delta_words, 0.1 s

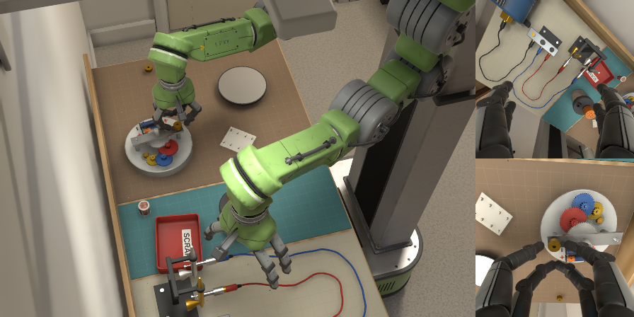R -135 1262 960, -3 100 8, -95 0 -32, 30, tips 18 -23 146, 18 23 147, -18 6 147, -18 -5 147. L 29 1076 520, 0 100 0, -78 0 62, 126, tips 18 74 147, 18 -74 147, -18 -74 147, -18 74 147. Base. Camera 1347, 1 83 56, 100 -1 0

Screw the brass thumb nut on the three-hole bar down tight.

R left 7 near 5 ccw 28 open 1t500500500i500500500m500481490r500519490 L right 0 B500500500
